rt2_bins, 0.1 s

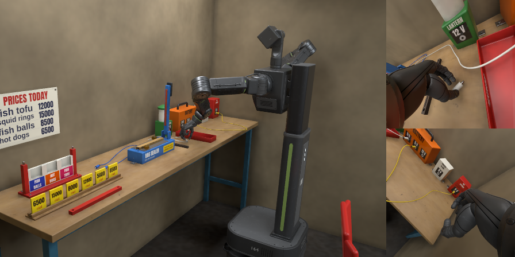R 319 -447 211, 0 0 -100, 98 18 0, 17, tips 14 19 90, 14 60 91, 5 37 62, -8 34 55, -18 33 50. L 476 237 27, 3 -5 -100, -83 -55 0, 18, tips 13 -25 104, 20 -55 105, 6 -55 105, -8 -34 55, -18 -33 50. Base. Camera -554 1970 627, 48 -84 -26, -86 -50 4

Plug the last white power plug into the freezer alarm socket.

0 128 128 128 128 128 128 200 128 128 128 128 128 128 128 128 128 128 128 128 128 128 128 128 128 126 128 128 128 227 128 130 128 128 128 129 128 128 128 128 128 128 128 128 128 128 128 128
